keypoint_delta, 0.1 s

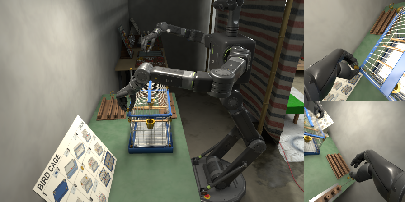R -47 377 1592, -26 94 -22, -72 -35 -60, 17, tips 15 31 124, 24 63 125, 7 63 125, -10 41 65, -21 39 60. L -124 491 921, 0 100 0, 90 0 -43, 7, tips 15 -36 124, 24 -59 125, 6 -57 126, -10 -43 56, -22 -42 51. Base. Camera 752, -1 44 90, 100 2 0

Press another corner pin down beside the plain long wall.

R500500500503502503496499497t500500500r500500500l500500500 L500517500493501504506501497t500488496i499506498m500506497r500500500l500500500 B500500500
